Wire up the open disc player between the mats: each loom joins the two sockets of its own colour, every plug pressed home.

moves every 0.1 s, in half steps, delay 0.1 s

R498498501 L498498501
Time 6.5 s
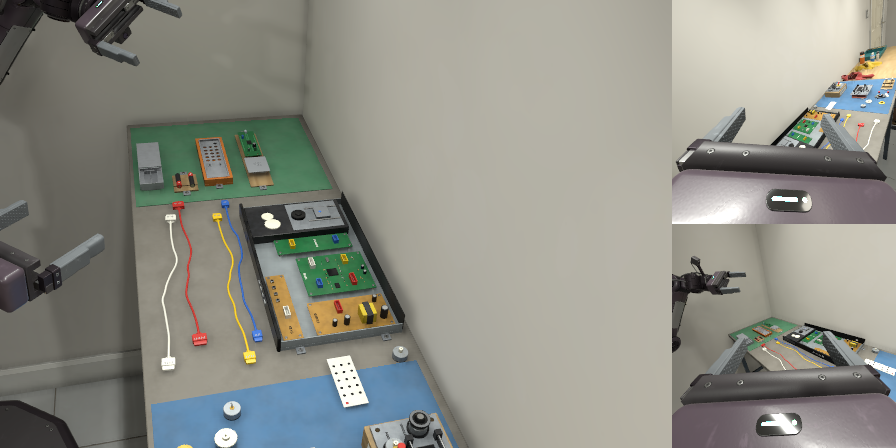C536 R427625417544507589590503456110e331656357 L434607526587507452454543423110e329660554

B503498502
B512494506
R499500498 L499500498 B525488511
B536482516
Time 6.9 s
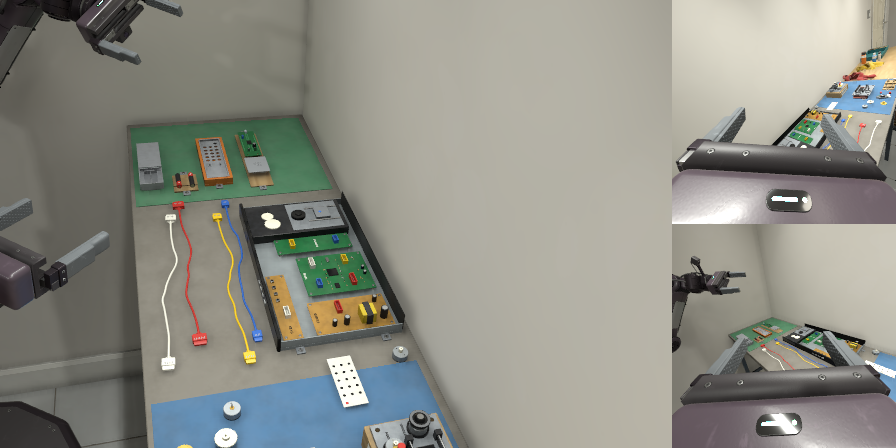C536 R430624417543507590590503457110e334656356 L435606527588507453455543422110e330660553

B545478520
B550476523
B552476524
B549477523
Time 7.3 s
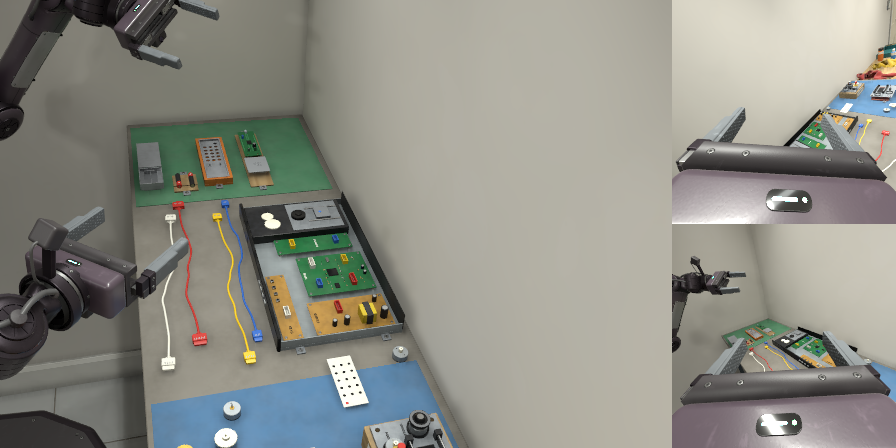C536 R455625417537507593593503462110e359656351 L453607526591507459460543419110e344660547

B545479521
B537482517
B527487513
B516492508
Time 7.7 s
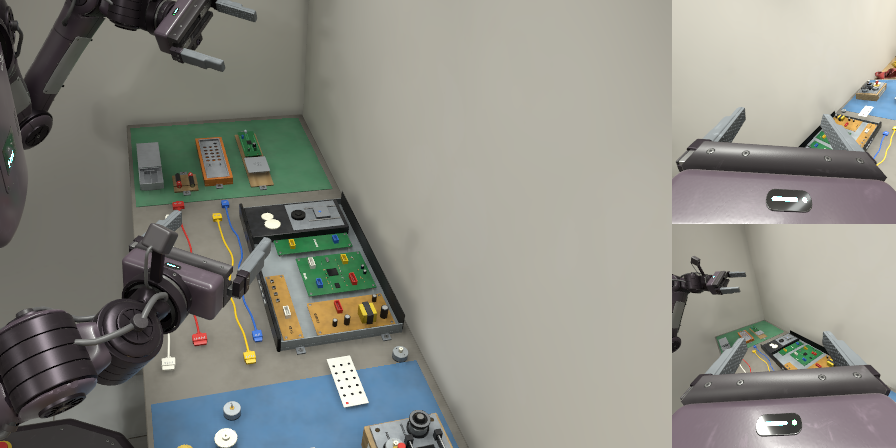C536 R477625419532507595595503468110e387656347 L469607528593507464464543417110e359660542

hold
hold
hold
hold
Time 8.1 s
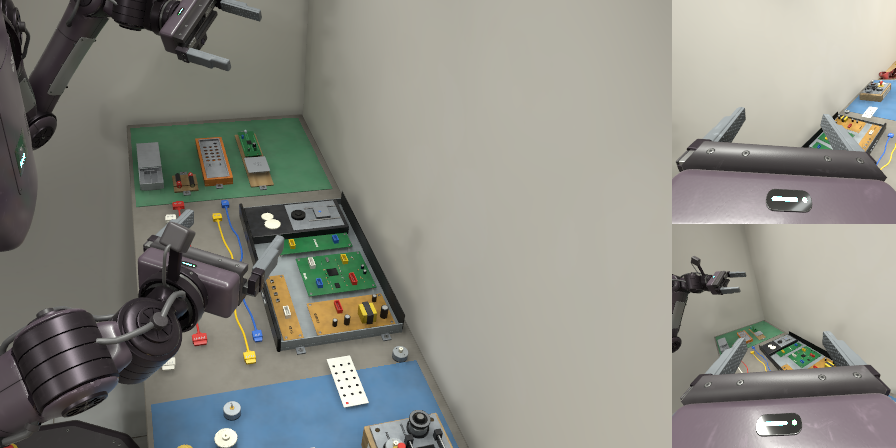C536 R478624419531507595595503469110e392656347 L469606528593507465465543417110e362660541

hold
hold
hold
hold
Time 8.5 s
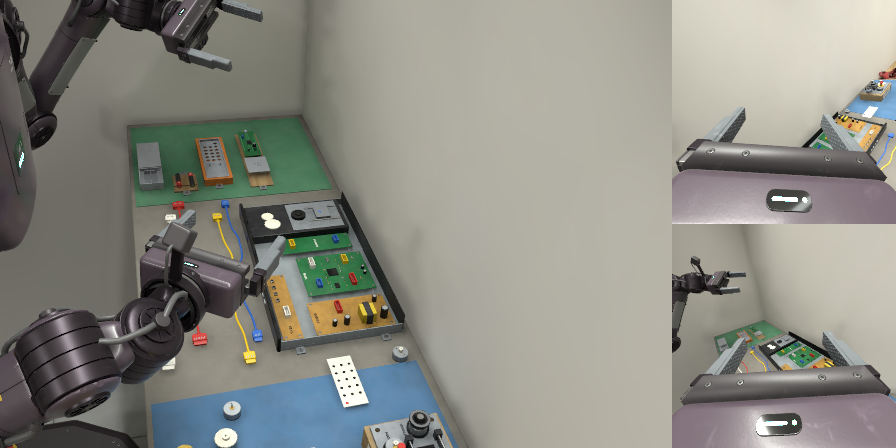C536 R479625419531507595595503469110e393656346 L471607528593507465465543417110e362660541

hold
hold
R498512507488500495494 L506508500507510502495
R499528515472498492482 L513520502516522505484
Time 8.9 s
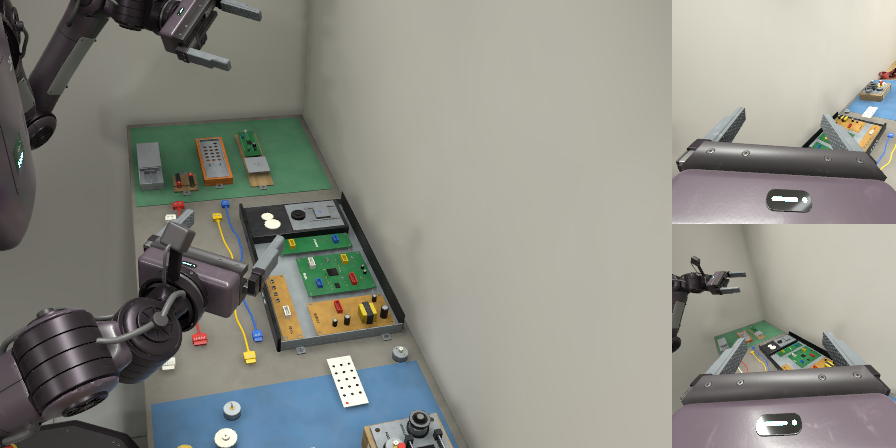C536 R479625419531508595595502469110e393656346 L470607528593507464465544417110e362660541

R499544523457496489500 L520532502526532509500e503444570
R500556527445496484470 L522542503533538511474e499416590
R498560528440496483500 L518550505541536516500e502398592
R498560526442496483483 L513552507543528518489e497384583
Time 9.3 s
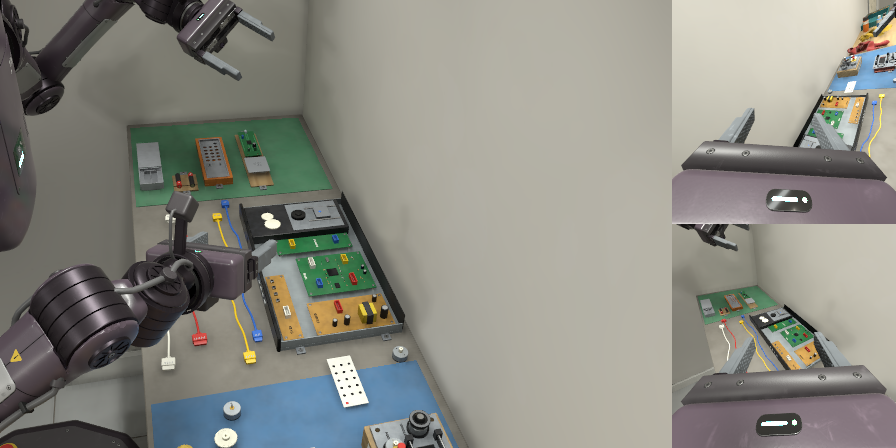C536 R479636425531537588595483474080e400650338 L475615529580524446443555440084e363648555

R498550520450496487500e573446466 L504548505541518516500e495398563
R498540513459498490500e578494507 L495544504536508516500e499424538
R499534511463498489488e585530542 L492540502532504515489
R500530513465496490500e583512530 L490542503530502514500
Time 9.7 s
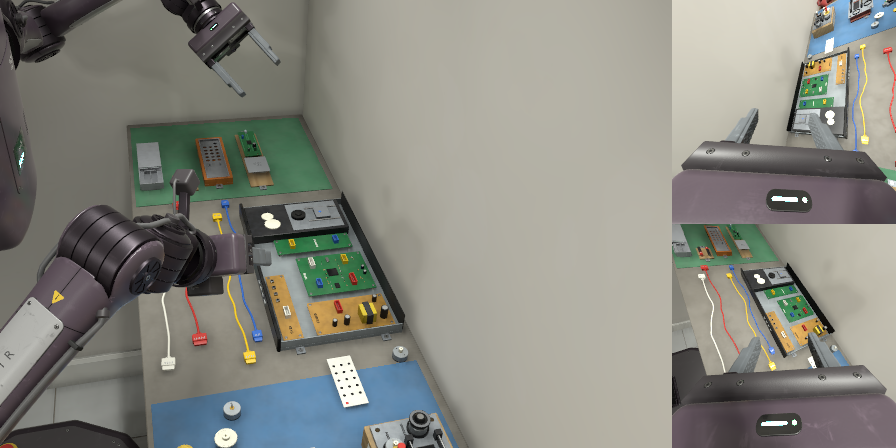C536 R479646429534563570593466486061e415641332 L476626530569550448429561465066e363627569

R500528513468496491500 L487542504529496512500
R499528511470498491500e573444492 L482540502527494512500
R497526509470498491488e575434493 L481540500525494513488
R496522508475498493500e570434501 L482536502522494510500
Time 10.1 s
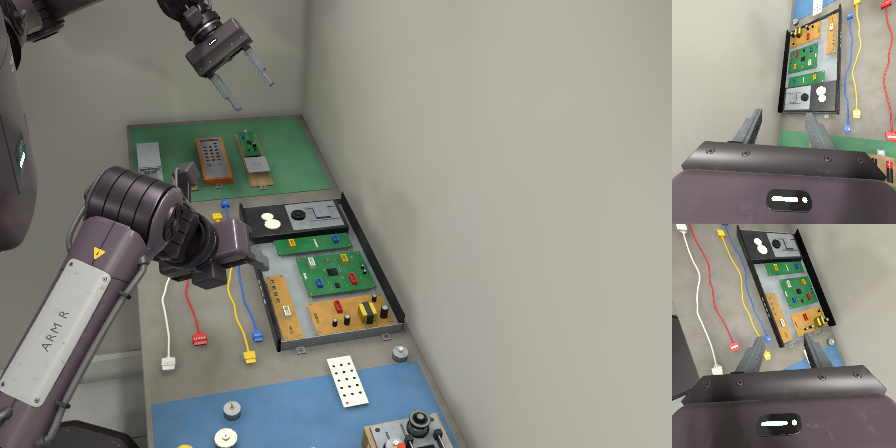C536 R480653432538576553590457498049e432637335 L474635531564566462424560476055e363618572

R495520506479498494500e558438505 L480532502517492507500
R495518506482498495500e554444512 L479530498515492508500
R494516506482498495500e556444518 L480528498515492508500
R495516506482498495500e558438524 L481528500515492508500
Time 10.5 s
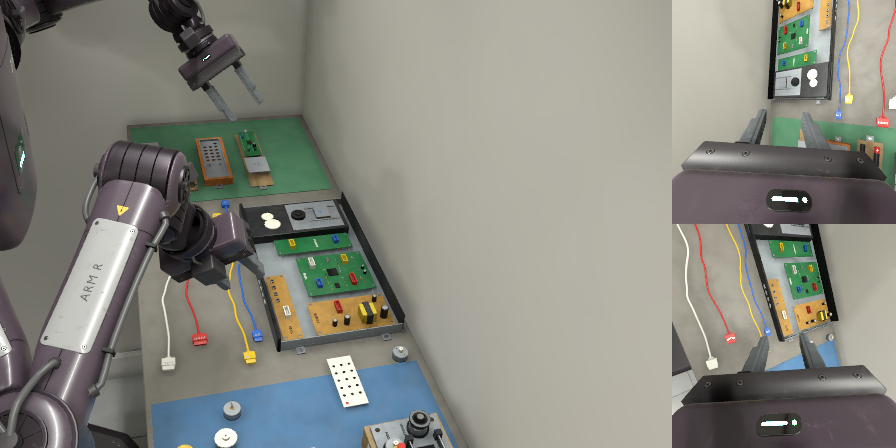C536 R480657434541582541588453506044e446624336 L470643531561575475421558480049e362614573

R497516505482498495500e558434530 L479530498515492508500e507494502
R495516506482498495489e556430537 L479528498513492507490e504488501
R493514504480498496500e557420547 L477528499513490507500e505486503
R492516502478498497500e554416556 L472530498513488507500e507492502
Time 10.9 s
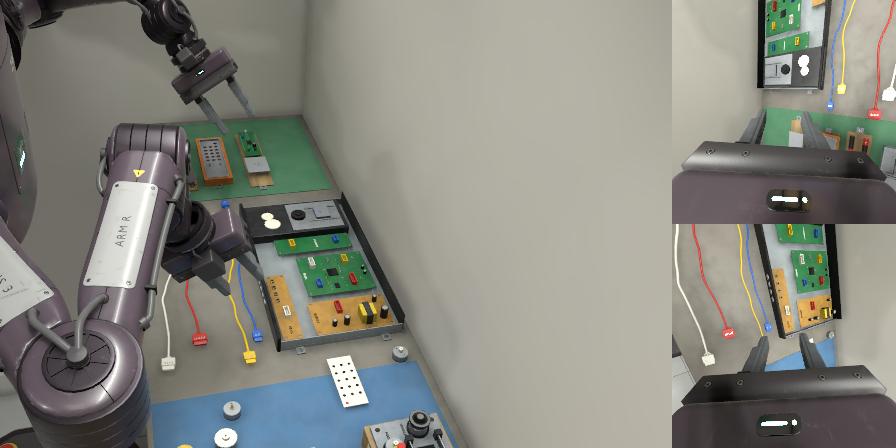C536 R479661435544585530586451514044e458609342 L466649531558580487419556481049e363612573

R492516501478498497500e548418565 L472532498511488507500e511500501
R494516500480500496500e542424573 L474532498511488507500e517508501
R494516502480500496500e536428581 L474532498511488507500e523514499
R489522504473502500500e534422607 L474532498511488507494e526516496
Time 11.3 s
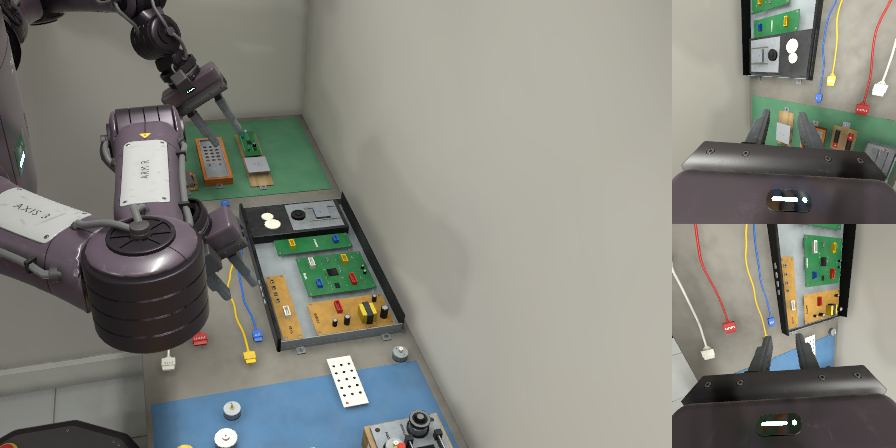C536 R478665436546587516584451522033e469592356 L461657531555584499418553478039e364611574

R480532502461506508500e530418646 L470534497511488509500e529514499
R473536500452510513500e515428667 L470534497511486507500e529508499
R466538498445512518500e497448675 L476526497508490504500e523498499
R457538497443514518500e480474674 L485516499505494503500e515490501
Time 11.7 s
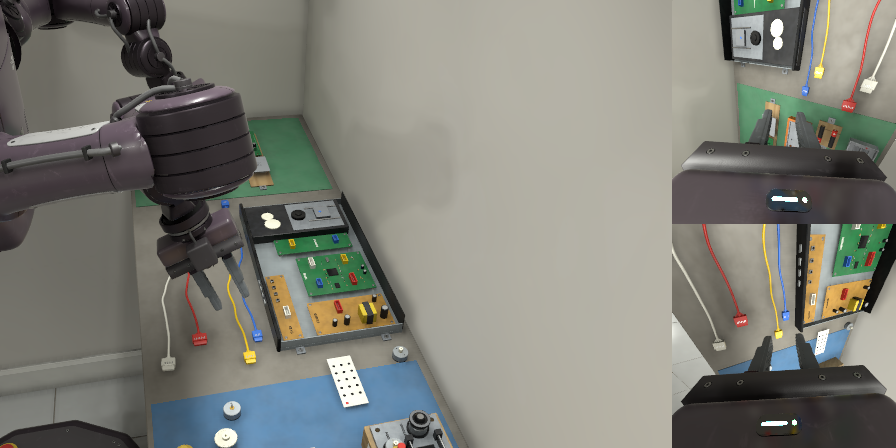C536 R474672437540590486589465530033e474575385 L455664531549586511418550474033e369613574

R453538496443514518500e466496670 L491506499e511494501
R453534496445512519500e454514653 Le508500499
R461526498455510516500e454522620 L499498496501500502500
R472520496468506512500e461522584 L499498496
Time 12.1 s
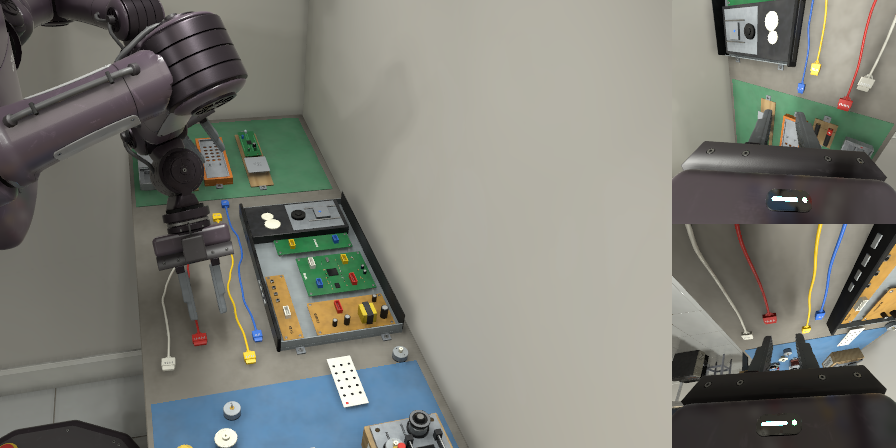C536 R465680436525580446595491530033e467573422 L454666531548587513418550473033e371611574

R482512495482504508500e474518550
R489506497490502503500e484510528
R495502497496502501500
hold
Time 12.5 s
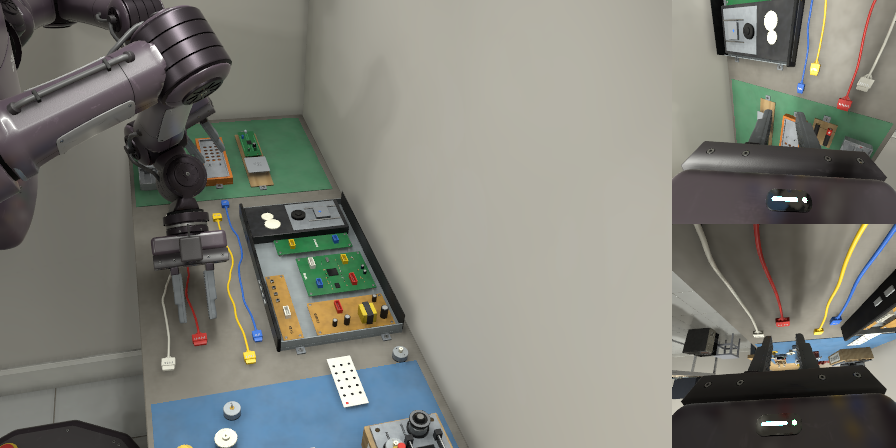C536 R462682436519573435596500528033e461576435 L454666531548587514417550473033e372612574

hold
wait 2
R497498497
R496498495 L496496495e501492502
hold
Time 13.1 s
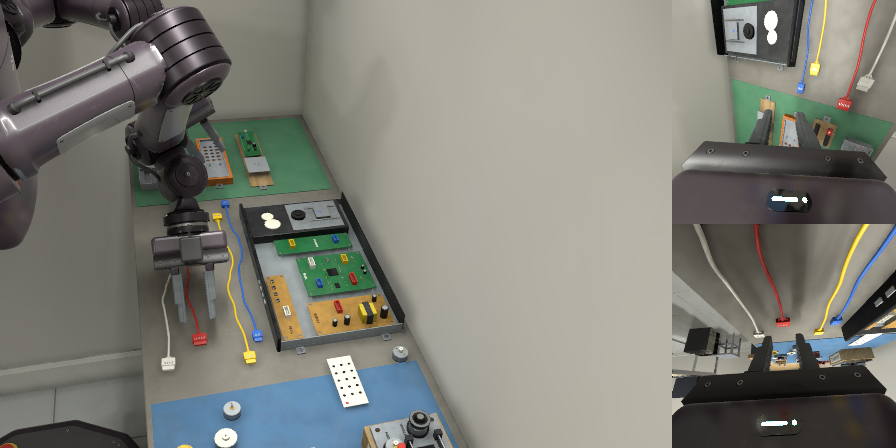C536 R462682436519573434596500528033e461576435 L454666531548587514417550473033e372612574

hold
hold
hold
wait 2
R500516494498498501500e492504513 L499498496
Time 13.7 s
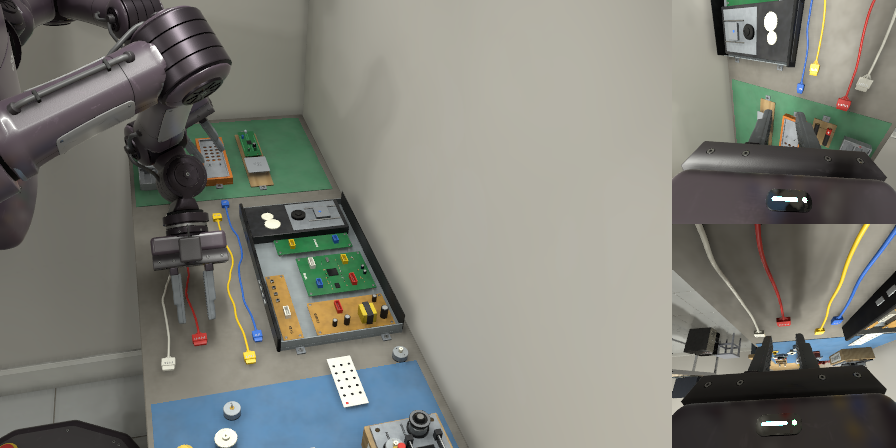C536 R462682436519573434596500528033e461576435 L454665530548587513417550473033e372611574

R503530489497496499500e490516520
R503530491e496520514
R502524493
R500518494500500500500
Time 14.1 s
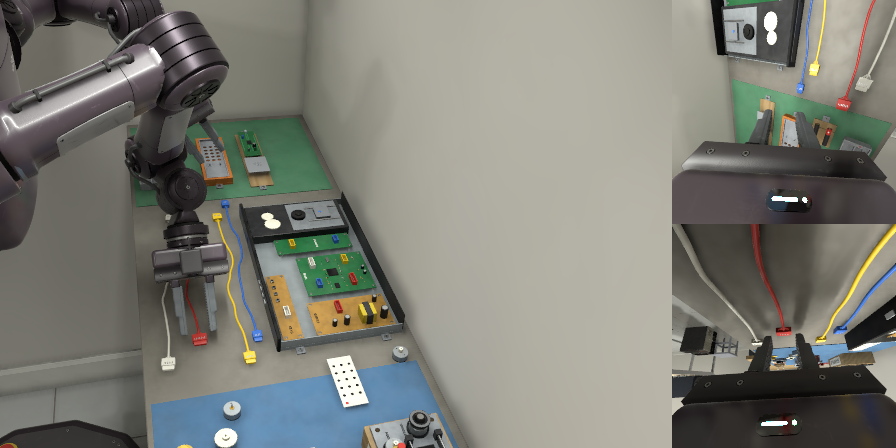C536 R462688435520572434596500529033e460579437 L454665530548587514417550473033e372611574

R498512494
R499506498
R499502498
hold
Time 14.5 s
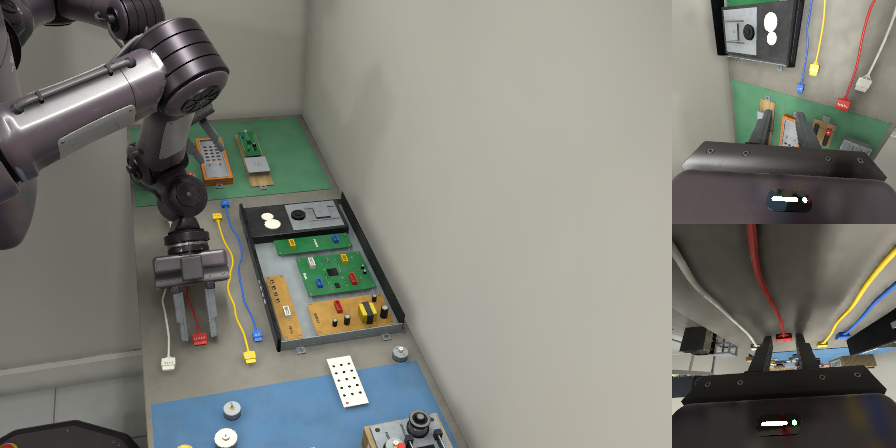C536 R463690434520572433596500529033e460581438 L453665530548587513417550473033e372611574

R499502498500500500467
hold
hold
hold
hold
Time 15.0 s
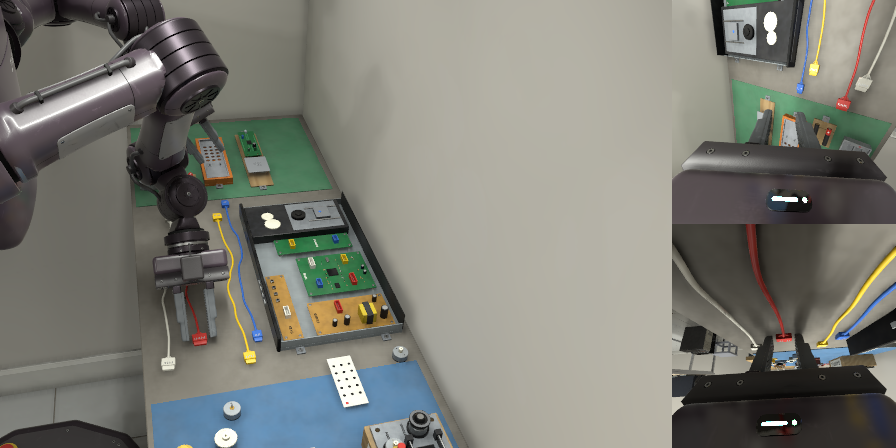C536 R463690434520571433596500529022e460581438 L453666530548587514417550473033e372611574

hold
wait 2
R499490496503498501500
R499478496504498501500 L499498496
R499480496507500502500 L498502488501500502500e515486501
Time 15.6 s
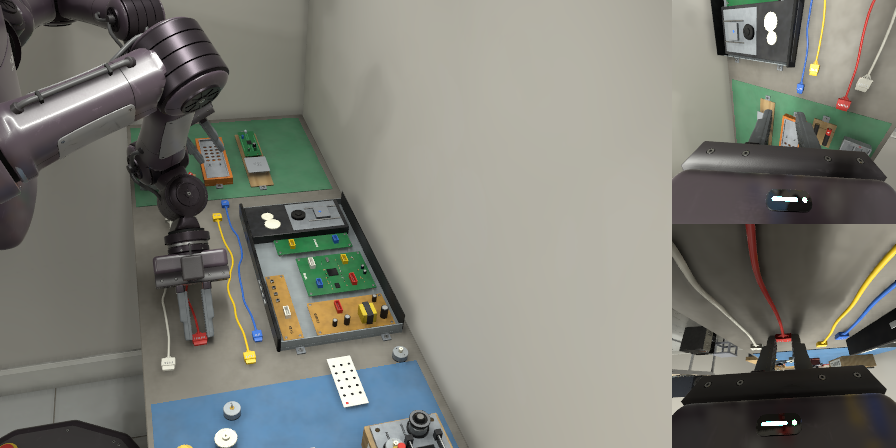C536 R463689434520572434595500530021e460580438 L454666530548587513417550473033e372611574

R497490499507502502500 L497504484504500505500e533466506
R497496499509500501500 L496504493506498506500e539452502
R499500498509500503500 L493506498507498508500e536450501
R498500501509500503500 L491506492506498506500e537456499
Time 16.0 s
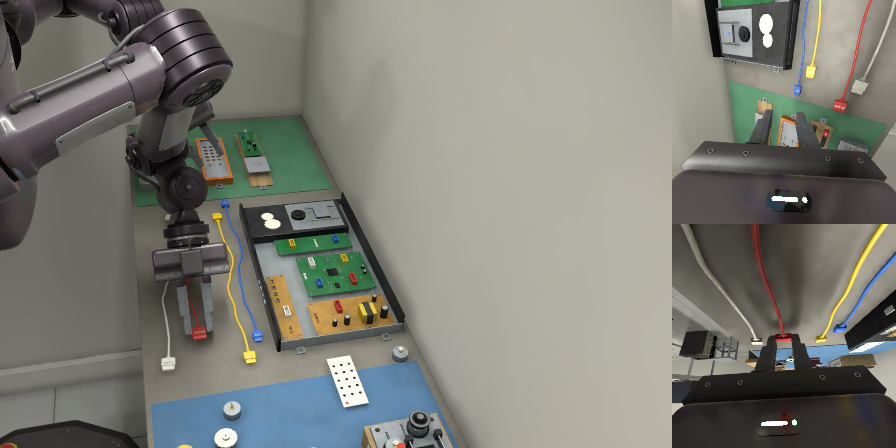C536 R463687434520576438596500530021e462576433 L453667529545588516416548474033e378605575

R498498501509500503500e503496491 L491506490506498506500e541452496
R497498499509500503500 L489504499509498508500e539444492
R497498499509500503500 L490504503509498508500e535452491
R499496498509500503500 L492504496507498508500e535466491
